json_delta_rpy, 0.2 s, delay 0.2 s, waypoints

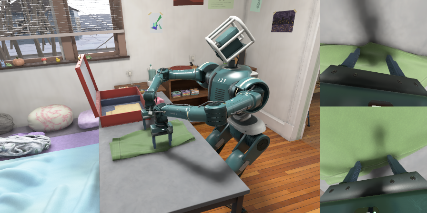R 497 -106 27, -1 -1 -100, 100 0 -1, 76. L 492 111 29, 0 -1 -100, 100 -1 0, 76. Base. Camera 733 1015 666, -24 -88 -40, -96 28 -5

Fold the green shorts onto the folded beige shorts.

{"right": {"position": {"x": -0.1, "y": 0.3, "z": -11.0}}, "left": {"position": {"x": -0.5, "y": -0.7, "z": -14.1}, "rotation": {"roll": 0.4, "pitch": 0.1, "yaw": 0.1}}, "base": {"forward": 0.3, "left": 0.2, "turn_left": 0.0}}
